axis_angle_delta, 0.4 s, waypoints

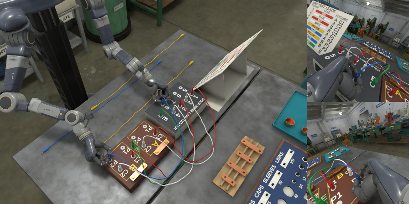R 690 -271 69, 72 41 -56, 55 -83 9, 4, tips 21 33 106, 19 60 107, 7 45 63, -10 43 55, -22 42 51. L 675 94 96, 66 -52 -54, -63 -77 -2, 5, tips 20 -33 107, 18 -59 107, 7 -45 63, -10 -43 56, -22 -42 51. Base. Camera 1149 -499 1058, -42 46 -78, 74 67 -1

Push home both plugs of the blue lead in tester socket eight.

right position: 0.2 0.1 0.3; rotation: 0.06 0.99 -0.15 1.5; gripper: 0.7; thumb: -0.2 -0.1 0.0; index: 0.0 0.2 0.0; middle: 0.0 -0.2 0.7; ring: 0.0 -0.2 0.5; little: 0.0 -0.2 0.5
left position: 0.2 -0.1 0.3; rotation: 0.54 0.83 0.15 1.6; gripper: 0.7; thumb: 0.0 0.1 0.0; index: 0.0 -0.2 0.0; middle: 0.0 0.1 0.4; ring: 0.0 0.2 0.3; little: 0.0 0.2 0.3
base: 0.0 0.0 0.0
